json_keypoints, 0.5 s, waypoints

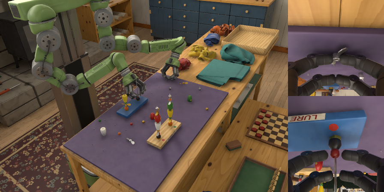R 423 62 868, 63 -5 -78, 7 100 -1, 20, tips 19 -19 131, 18 16 131, -18 13 130, -18 -13 130. L 421 366 824, 0 -63 -78, 100 0 0, 8, tips 19 12 130, 18 -12 131, -18 -7 130, -18 7 130. Base. Camera 1180 -847 1679, -52 64 -57, 81 59 -7
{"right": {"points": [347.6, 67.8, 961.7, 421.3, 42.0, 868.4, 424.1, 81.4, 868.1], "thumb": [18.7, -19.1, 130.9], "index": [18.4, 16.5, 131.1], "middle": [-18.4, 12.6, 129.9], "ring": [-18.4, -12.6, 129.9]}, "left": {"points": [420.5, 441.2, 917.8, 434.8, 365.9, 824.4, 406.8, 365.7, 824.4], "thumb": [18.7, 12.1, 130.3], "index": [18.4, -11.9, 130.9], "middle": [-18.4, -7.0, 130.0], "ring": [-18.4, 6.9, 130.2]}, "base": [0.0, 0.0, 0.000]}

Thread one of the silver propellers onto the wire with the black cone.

{"right": {"points": [339.6, 69.0, 972.4, 413.1, 41.5, 879.2, 416.1, 84.3, 878.8], "thumb": [18.7, -19.8, 130.9], "index": [18.4, 19.2, 131.1], "middle": [-18.4, 18.7, 130.5], "ring": [-18.4, -18.7, 130.4]}, "left": {"points": [421.6, 440.8, 927.0, 431.8, 365.1, 833.9, 411.8, 365.0, 833.9], "thumb": [18.7, 11.3, 129.8], "index": [18.4, -8.4, 130.1], "middle": [-18.4, -5.8, 129.3], "ring": [-18.4, 5.6, 129.5]}, "base": [0.1, -0.1, 0.000]}
